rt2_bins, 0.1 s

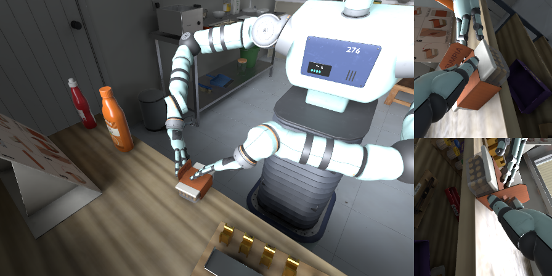R 523 -327 725, 38 -6 -92, 57 80 18, 27, tips 47 87 62, 23 125 72, 4 129 85. L 528 -127 753, 22 8 -97, -38 92 -1, 25, tips 47 -87 62, 22 -120 81, 3 -129 86. Camera 870 90 1258, -61 -48 -63, -61 79 -2

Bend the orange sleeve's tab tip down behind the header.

0 127 119 129 128 128 128 167 128 128 128 128 128 130 128 128 128 127 131 136 128 128 128 175 128 128 128 128 128 128 128 128 128
